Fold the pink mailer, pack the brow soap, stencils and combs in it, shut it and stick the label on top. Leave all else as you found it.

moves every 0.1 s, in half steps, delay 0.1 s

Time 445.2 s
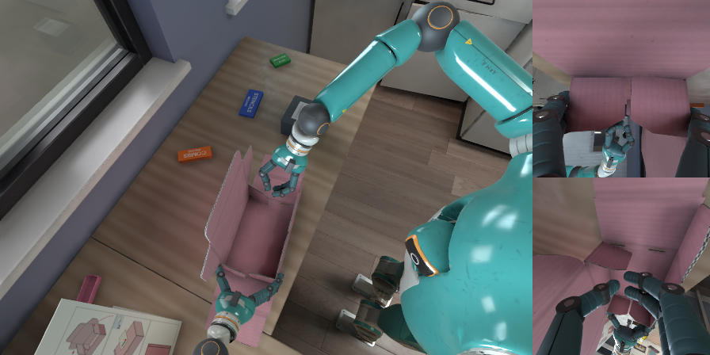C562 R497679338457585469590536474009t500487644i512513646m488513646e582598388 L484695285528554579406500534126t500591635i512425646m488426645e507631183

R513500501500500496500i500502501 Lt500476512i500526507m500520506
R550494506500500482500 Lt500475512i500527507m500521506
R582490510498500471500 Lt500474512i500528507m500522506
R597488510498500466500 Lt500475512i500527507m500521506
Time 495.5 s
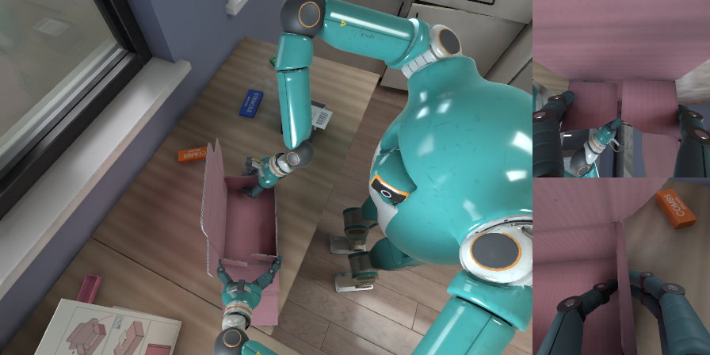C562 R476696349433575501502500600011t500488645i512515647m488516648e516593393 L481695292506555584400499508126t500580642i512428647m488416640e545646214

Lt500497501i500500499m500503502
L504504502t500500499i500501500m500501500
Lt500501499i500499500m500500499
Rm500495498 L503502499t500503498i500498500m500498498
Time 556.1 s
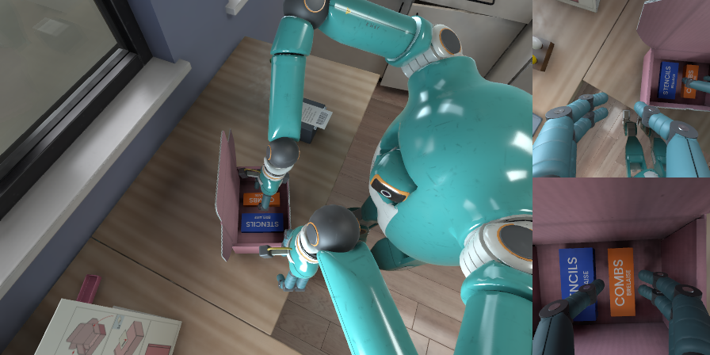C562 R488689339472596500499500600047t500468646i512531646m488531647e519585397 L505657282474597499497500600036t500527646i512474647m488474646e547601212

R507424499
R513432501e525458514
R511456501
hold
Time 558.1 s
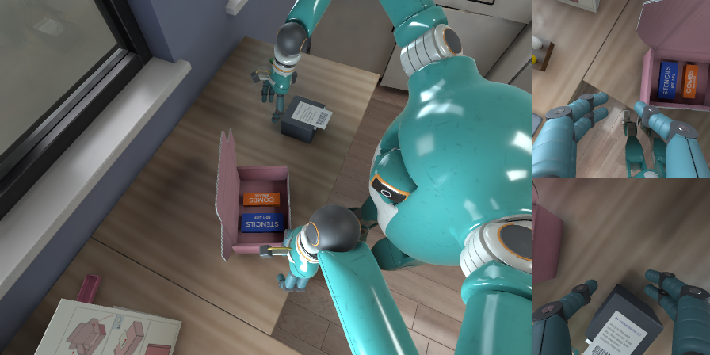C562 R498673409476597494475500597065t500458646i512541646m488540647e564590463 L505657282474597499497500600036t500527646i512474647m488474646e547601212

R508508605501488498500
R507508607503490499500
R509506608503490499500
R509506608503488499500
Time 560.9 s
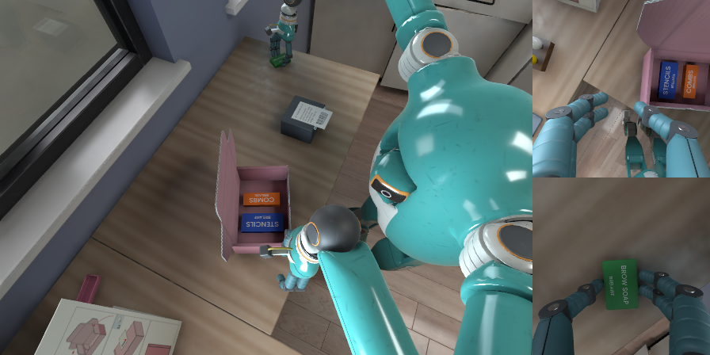C562 R507698491482598491454500589047t500468646i512531647m488532647e577604471 L505657282474596499497500600036t500527646i512474647m488474646e547601212

Rt500501500i500499500m500499500
R500496500t500505498i500497499m500497499
R500476500t500509498i500494499m500494499
R500454500t500511497i500492498m500492498
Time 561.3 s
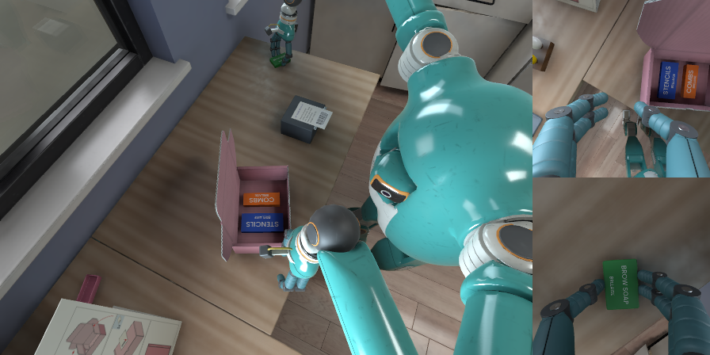C562 R506696491482598491454500589044t500469646i512530647m488531647e578604471 L505657282474597499497500600036t500527646i512474647m488474646e547601212

R501444498
R500446500t500511497i500492498m500491498
R500466500
hold
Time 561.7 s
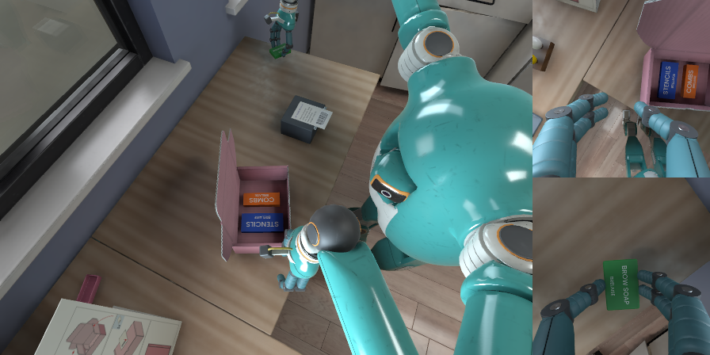C562 R506686490481598491454500589043t500470645i512530646m488530647e582602472 L505657282474597499497500600036t500527646i512474647m488474646e547601212

hold
hold
R498460477500502500500
R494426451500506500500
R494428424500508500500
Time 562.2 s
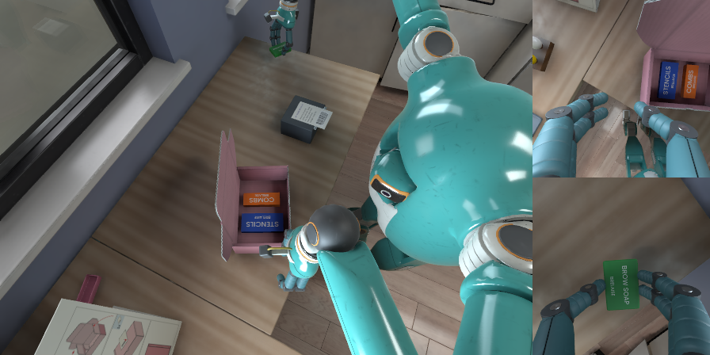C562 R506680487481598491455500589043t500470645i512530646m488530647e587601472 L505657282474597499497500600036t500527646i512474647m488474646e547601212

R493456406500510500500
R491478396500510500500
R490494394498508499500
R491500392498508499500
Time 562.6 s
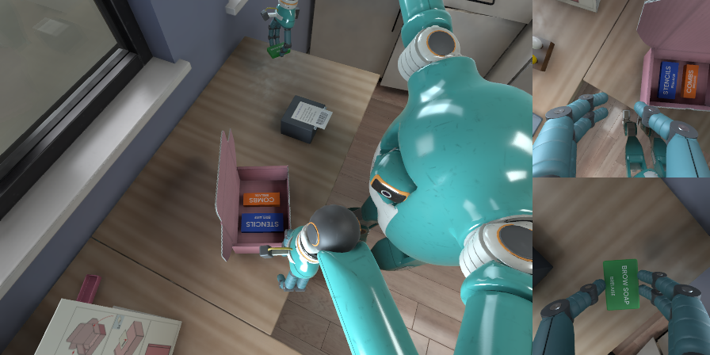C562 R505672470481598493461499592043t500470645i512530646m488530647e589601472 L505657282474597499497500600036t500527646i512474647m488474646e547601212

R492500390498508499500
R492500390498508499500
R491502392500508500500
R491502392500508500500
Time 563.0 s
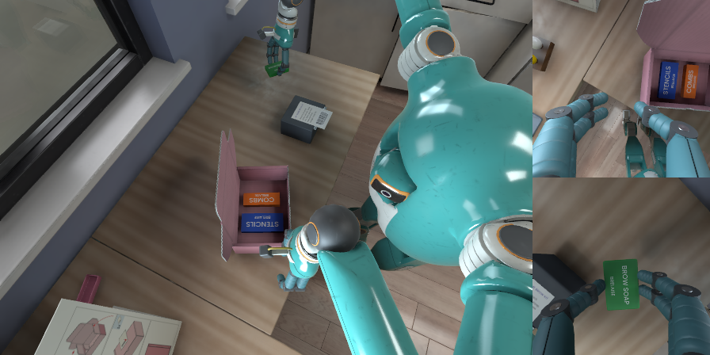C562 R502672443481598494467500594043t500470645i512530646m488530647e581600471 L505657282474597499497500600036t500527646i512474647m488474646e547601212

R493500393498510499500e443486484
R493500393498510499500
R491498392500508500500
R491504392498508499500
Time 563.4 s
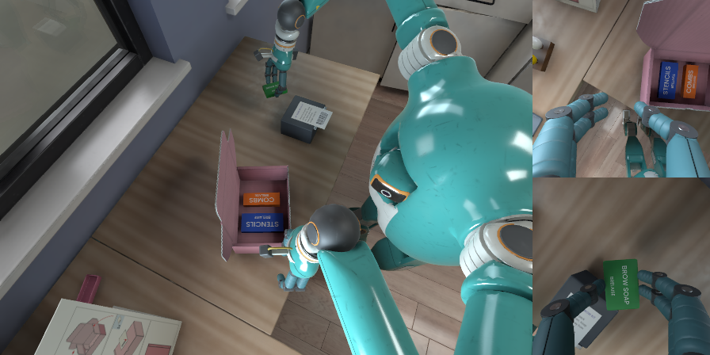C562 R500672420480598495473499596043t500470645i512530646m488530647e567597467 L505657282474597499497500600036t500527646i512474647m488474646e547601212

R491500392498508499500
R491500392498508499500e414486449
R491500392500508500500e415480440
R491500392499508502500e417486432
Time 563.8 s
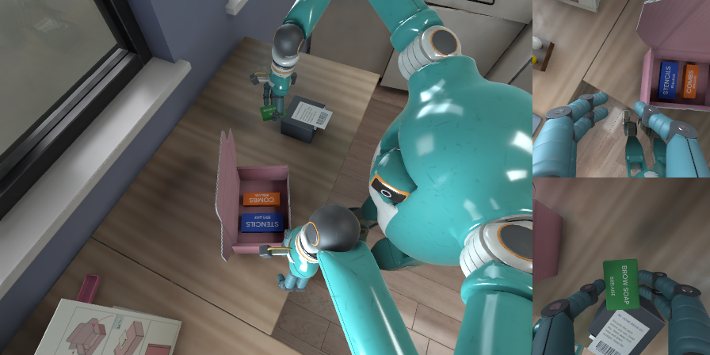C562 R497673396480598496479500598043t500470645i512530646m488530647e548594456 L505657282474597499497500600036t500527646i512474647m488474646e547601212

R490498394499510502500e422488426
R493502393498510499500e424490418
R491498392498508499500
R491502392498508499500
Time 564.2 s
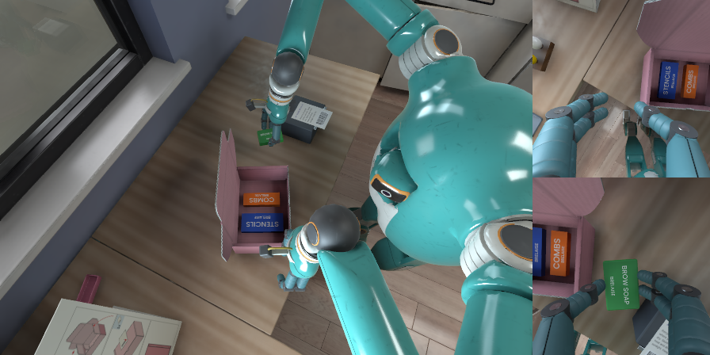C562 R495673373479598497486500599043t500470645i512530646m488530647e531592439 L505657282474597499497500600036t500527646i512474647m488474646e547602212

R489498391499508502500
R491500392500508500500e452496396
R492500390500508500500
R491500392500508500500
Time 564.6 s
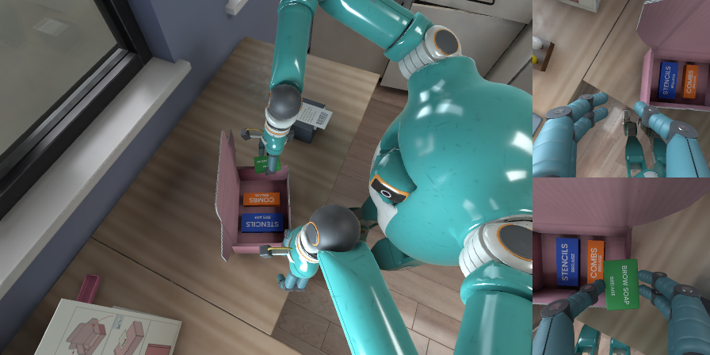C562 R493672350479598499492500600043t500470645i512530646m488530647e520591416 L505657282474596499497500600036t500527646i512474647m488474646e547601212

R492502395500508500500
R490500394499508502500
R492500399497508501500
R497500437
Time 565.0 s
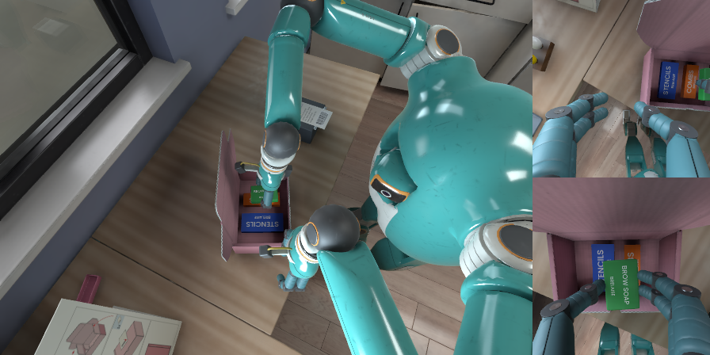C562 R491673329479598500497499600043t500470645i512530646m488530647e516593400 L505657282474597499497500600036t500527646i512474647m488474646e547601212

R499500479
hold
hold
hold
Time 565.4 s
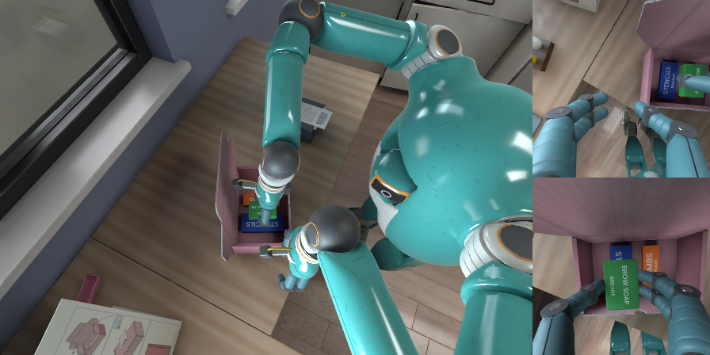C562 R490673321479598499499500600043t500470645i512530646m488530647e515595392 L505657282474597499497500600036t500527646i512474647m488474646e547601212

hold
R494536499e496514489
R487572499
R492586498
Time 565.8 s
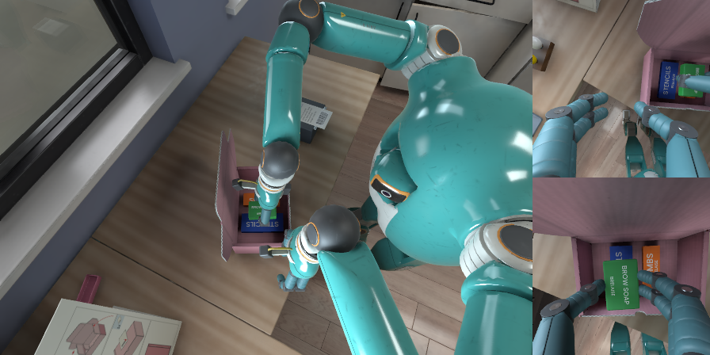C562 R489678321479598500499500600043t500470645i512530646m488530647e514598391 L505657282474596499497500600036t500527646i512474647m488474646e547601212

R498578499t500507499i500494499m500493499
R500558500502500501500t500502500i500498500m500498500
R500536500t500499500i500501500m500501500
R499516502t500498500i500502500m500502500
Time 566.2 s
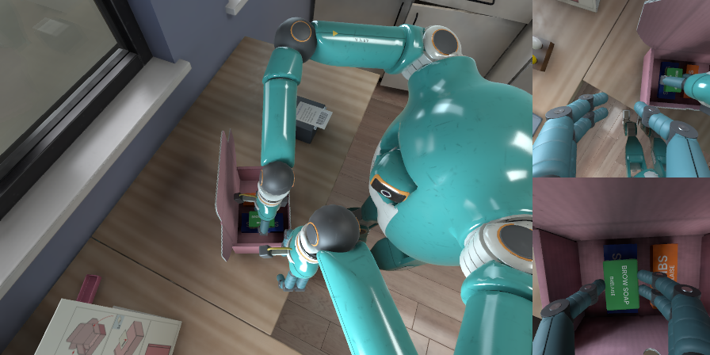C562 R489693321479598500499500600044t500469646i512530647m488531647e512606388 L505657282474597499497500600036t500527646i512474647m488474646e547601212

Rt500497500i500504500m500504500
Rt500497500i500504500m500504500
Ri500503500m500503500
Rt500497500
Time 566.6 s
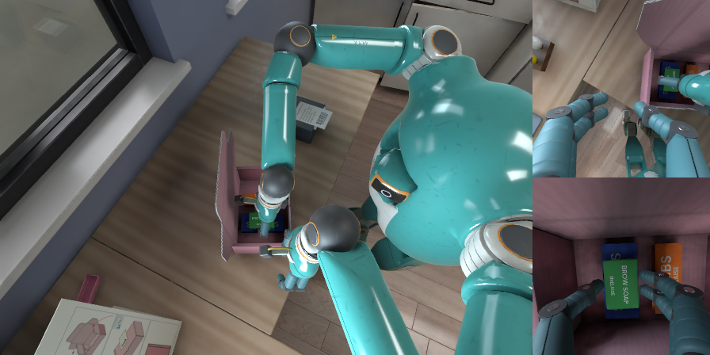C562 R489694321479598500499500600052t500466646i512534647m488535647e512606388 L505657282474597499497500600036t500527646i512474647m488474646e547601212

hold
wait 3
R500494500
R500458500
R501418498
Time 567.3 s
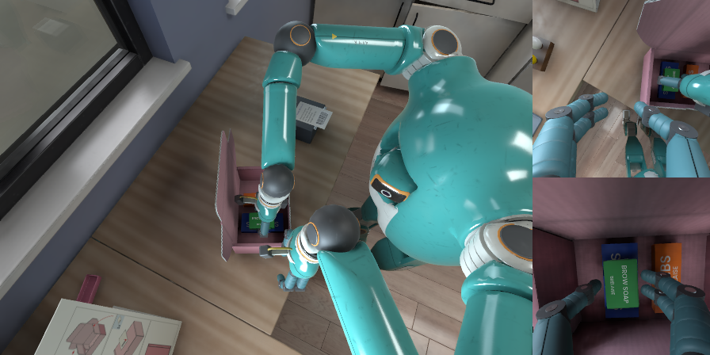C562 R489691321479598500499500600054t500464646i512535647m488535647e513604389 L505657282474597499497500600036t500527646i512474647m488474646e547601212

R507402499
R515412501
R511444501
hold
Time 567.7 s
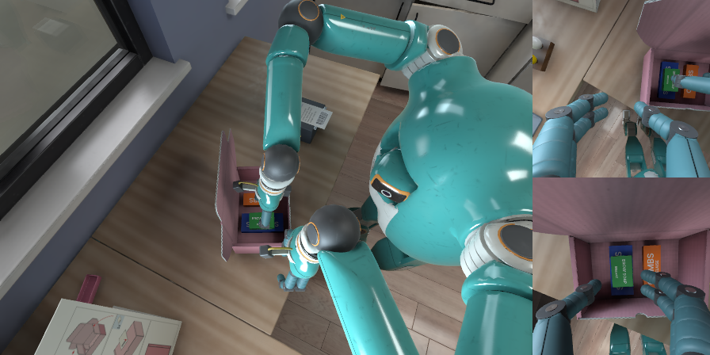C562 R491673321479598500499500600054t500464646i512535647m488535647e515594392 L505657282474596499497500600036t500527646i512474647m488474646e547601212

hold
hold
R512484532492528494500t500505500i500496500m500496500e507480536 L490492502508480493500t500504500i500496500m500496500
R525466565485558491500t500512500i500488500m500488500 L480486504516462485500
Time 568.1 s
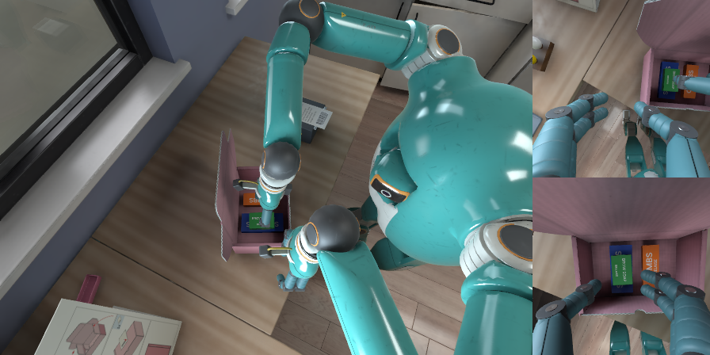C562 R492672323481598500507502600053t500464646i512534647m488535647e516593394 L504657282476597500491498600037t500527646i512473647m488474646e547601213

R525458578483568490500t500512500i500488500m500488500 L476484509517454483500
R521460578484568488500t500504499i500497499m500496499 L475486506517454483500
R507458574484568488500t500515495i500489497m500488497 L474484503518454484500
R497454572482570487500t500504499i500498499m500497499 L474484503519454483500
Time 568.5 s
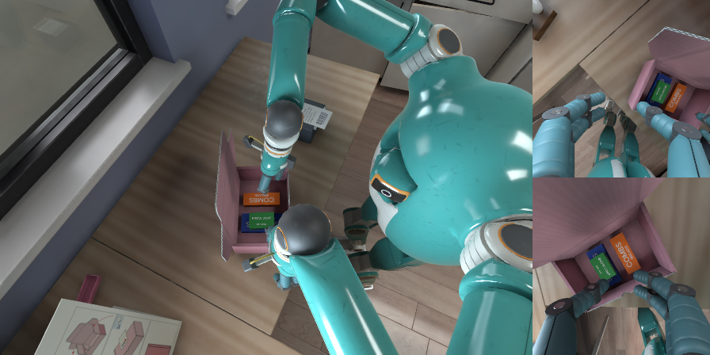C562 R496662340487599494556512582032t500476645i512525646m488525646e521587414 L499653283487599506457489590043t500531646i512470647m488470647e544601215

R486454568482568487500t500514496i500489498m500489498 L478486505519454483500
R474452570484568488500t500496502i500501501m500502501 L478486505518454484500
R466450568484568488500e537488562 L476486504517454483500
R465450565484568488500i500504502e538488555 L476486504517456483500
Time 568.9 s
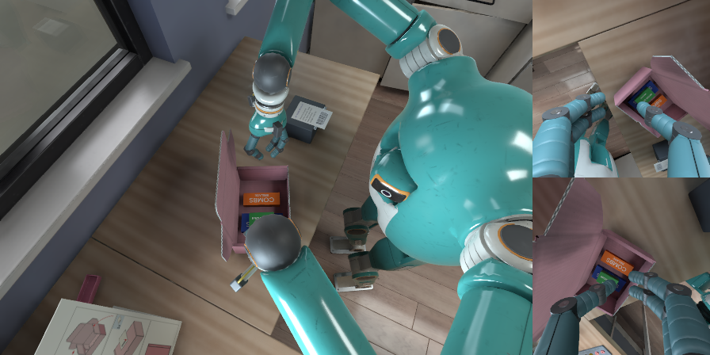C562 R492652355490599486590515542022t500481644i512520645m488520646e529585430 L494650285496599517427486567043t500531646i512470647m488470647e542602216

R461454559484566488500m500502501e534490545 L476484504518456484500
R452462550485562491500 L477484502518454484500
R429474524490540493500 L477486502517454483500
R410490493 L477490502517454483500
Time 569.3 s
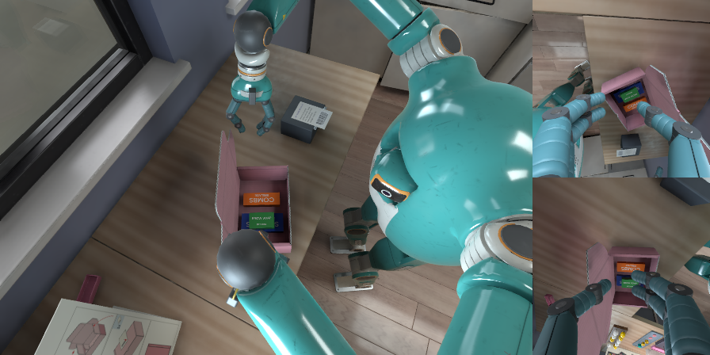C562 R481644365490597479599510499028t500478645i512522647m488522647e533584435 L489647286501596529408490537043t500531646i512470647m488470647e541603217

R428504455500502500500 L474490499518454484500
R460512426t500503500i500496500m500496500 L472490498518456484500
R487516410t500504500i500495500m500495500 L464490496517466488500e496500503
R499514402i500495500m500495500 L452494493516476490500
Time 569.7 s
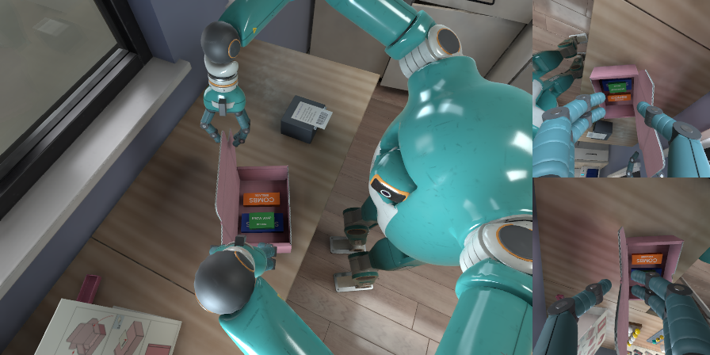C562 R470645351490597479600510498023t500480645i512520647m488520647e524586421 L483645286500591541400498506043t500531646i512470647m488470647e541603217

R502512402t500504500i500495500m500495500e476496420 L435500487515486496500
R501508403t500504500i500495500m500495500 L424506482513496500500
R502510410t500504500i500495500m500495500 L422510479513500501500
R503508422t500504500i500495500m500495500 L423514480511500501500
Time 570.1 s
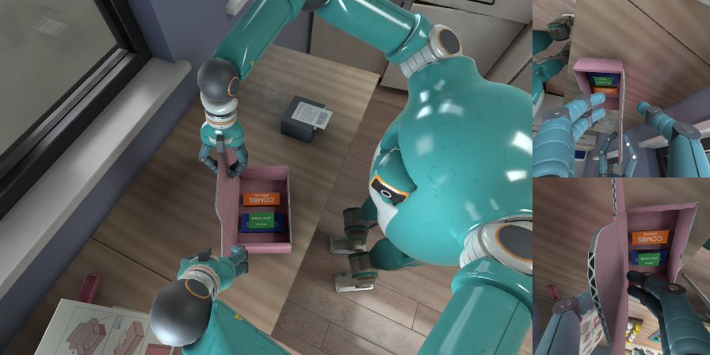C562 R470648331490597479599510498013t500484645i512514647m488514647e519587404 L467646283500587550400500500043t500531646i512470647m488470647e534607222

R502506454t500504501i500495500m500495500 L435528496509500500500
Rt500504501i500495500m500495500 L453546516506500501500
Rt500504500i500495500m500495500 L474560532504500502500
Rt500506500i500495500m500495500 L492560536
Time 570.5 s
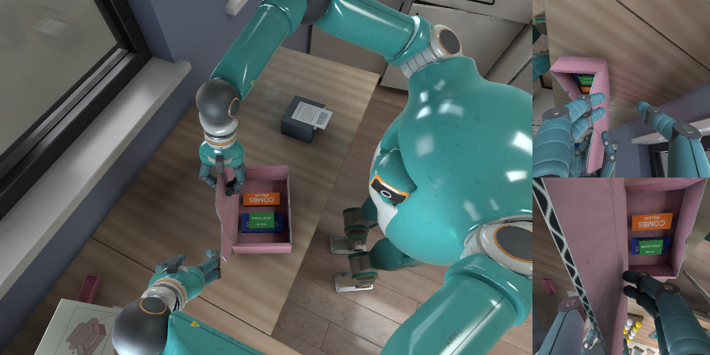C562 R470649325489597479599510498003t500489646i512509647m488509647e518587399 L457655285500584555400501500043t500531646i512470647m488470647e527613229

Rt500506500i500495500m500495500 L500540524
Rt500506498i500495498m500495498
R500502500t500517490i500486493m500486493
R500506500t500528481i500477486m500478486
